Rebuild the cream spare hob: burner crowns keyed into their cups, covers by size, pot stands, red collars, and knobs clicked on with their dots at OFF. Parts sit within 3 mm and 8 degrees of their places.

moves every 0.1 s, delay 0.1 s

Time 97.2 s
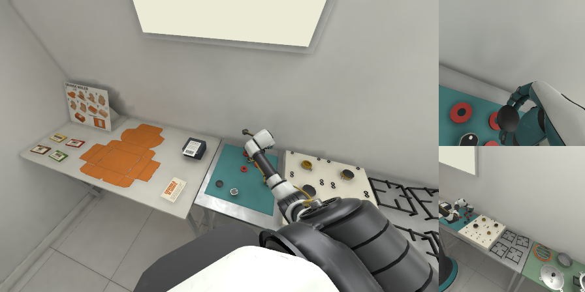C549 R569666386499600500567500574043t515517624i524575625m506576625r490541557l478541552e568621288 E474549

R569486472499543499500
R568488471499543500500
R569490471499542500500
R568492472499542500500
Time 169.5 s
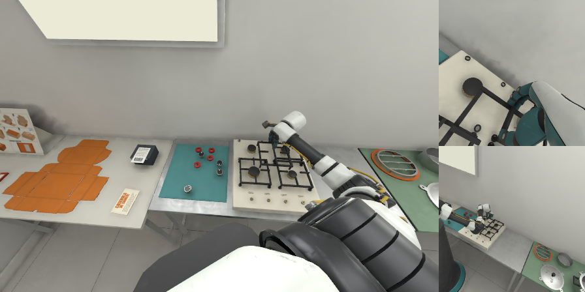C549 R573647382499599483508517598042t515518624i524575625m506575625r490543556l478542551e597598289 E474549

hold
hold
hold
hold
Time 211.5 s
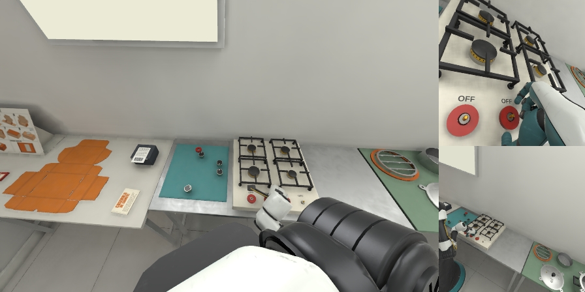C548 R560670317497600498556503583035t515512611i515581612m506543572r490540562l478539555e583615225 E474549

R491470526500500499500r500500502
R487470539m500500501r500500502
R485476545500500498500r500500502l501500501
R486483542r500500502
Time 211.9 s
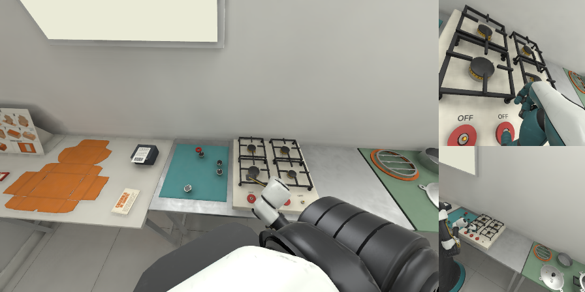C548 R557661327498600499556502583034t515513611i515581612m506543574r490540564l478540558e581620239 E474549

R489491530l500499501
R493495517l500499501
R497498506
hold
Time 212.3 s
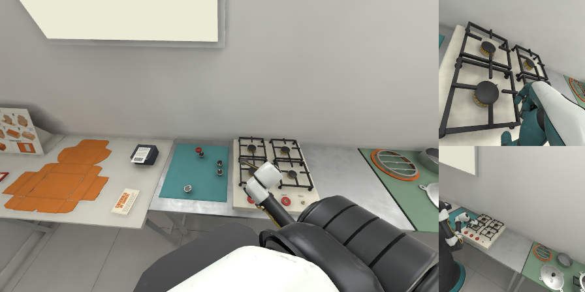C549 R554658337499600498556502583034t515513611i515581612m506543574r490540566l478539559e576625247 E474549

hold
hold
R498499501 B500501501
B504506511
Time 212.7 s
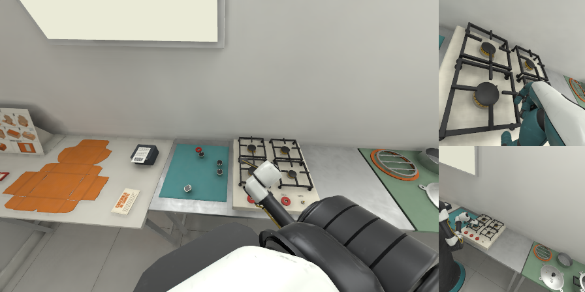C549 R554658337499600499556502583034t515513611i515581612m506543574r490540566l478539559e576625247 E474549

B510514527
R496498501499500499500 B517524545
B521531557
B523535563
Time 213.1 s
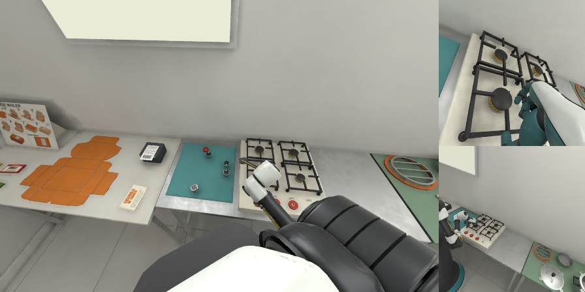C548 R552658338499600498556502583034t515513611i515581612m506543574r490540566l478539559e569626251 E474549

B521532558
B517525547
B510516530
hold
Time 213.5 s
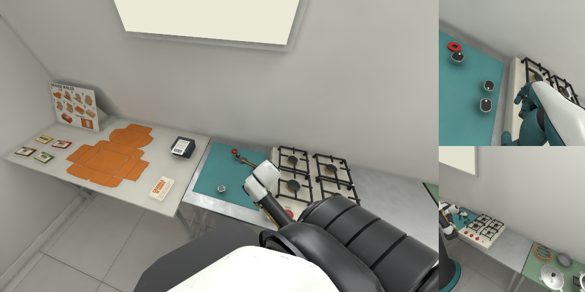C549 R556658337500600498556502583034t515513611i515581612m506543574r490540566l478539559e580624247 E474549

hold
hold
hold
hold
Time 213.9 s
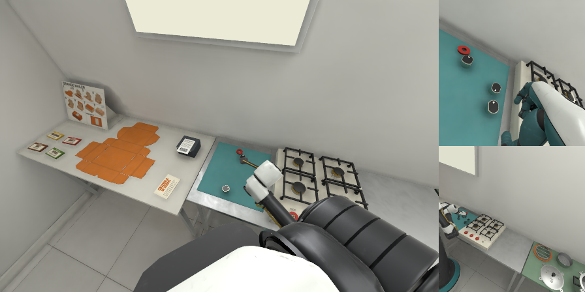C548 R554658338499600498556502583034t515513611i515581612m506543574r490540566l478539559e575625248 E474549

hold
hold
hold
hold
